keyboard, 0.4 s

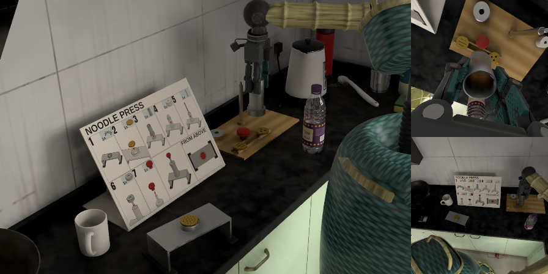R 141 751 1715, 0 100 1, 50 -1 87, 45. Base. Camera 1770, -1 48 88, 100 3 0

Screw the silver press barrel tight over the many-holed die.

> a32 r16 s91 q10 x10
